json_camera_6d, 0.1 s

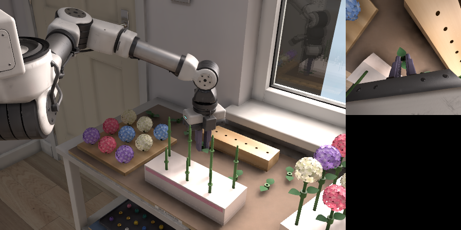R 87 90 1061, 0 87 49, 94 -17 31, 13. Base. Camera 1408, 0 -88 -48
{"arm": {"position": [0.087, 0.090, 1.061], "rotation": [-0.354, -0.458, 0.815, 0.935, -0.169, 0.311], "gripper": 0.013}, "base": [0.000, 0.000, 0.000]}

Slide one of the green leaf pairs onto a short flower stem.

{"arm": {"position": [0.080, 0.059, 1.020], "rotation": [-0.350, -0.457, 0.817, 0.937, -0.166, 0.309], "gripper": 0.009}, "base": [0.000, 0.000, 0.000]}
